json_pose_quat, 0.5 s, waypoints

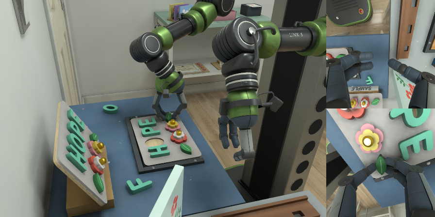R 367 -50 788, 0 0 -100, 88 -47 0, 16, tips 0 -16 145, 12 17 146, -12 16 146. L 375 290 882, 0 0 -100, 30 95 0, 27, tips 0 23 129, 12 -21 131, -12 -21 131. Base. Camera 709 667 1268, -35 -79 -50, -91 41 0
{"right": {"position": [0.367, -0.050, 0.788], "rotation": [0.001, -0.857, -0.515, -0.001], "gripper": 0.016, "thumb": [0.000, -0.016, 0.145], "index": [0.012, 0.017, 0.146], "middle": [-0.012, 0.016, 0.146]}, "left": {"position": [0.375, 0.290, 0.882], "rotation": [0.001, 0.152, 0.988, -0.001], "gripper": 0.027, "thumb": [0.000, 0.023, 0.129], "index": [0.012, -0.021, 0.131], "middle": [-0.012, -0.021, 0.131]}, "base": [0.000, 0.000, 0.000]}

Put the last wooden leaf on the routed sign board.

{"right": {"position": [0.366, -0.050, 0.797], "rotation": [0.002, -0.858, -0.514, 0.000], "gripper": 0.023, "thumb": [0.000, -0.019, 0.145], "index": [0.012, 0.021, 0.146], "middle": [-0.012, 0.019, 0.146]}, "left": {"index": [0.012, -0.022, 0.131]}}
